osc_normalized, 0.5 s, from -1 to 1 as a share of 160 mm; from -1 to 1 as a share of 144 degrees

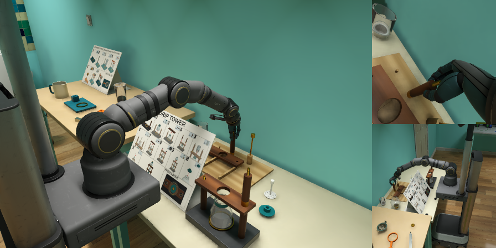R 698 39 108, 0 0 -100, 97 26 0, 17, tips 13 22 104, 18 54 105, 3 51 105. Base. Camera -191 -627 708, 60 67 -44, 74 -67 -1

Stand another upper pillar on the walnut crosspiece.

[0.000, 0.000, 0.188, 0.000, 0.000, 0.000, 0.99, 0.003, 0.027, -0.004, 0.001, -0.017, -0.005, 0.002, -0.008, -0.003, 0.000, 0.000, 0.000]
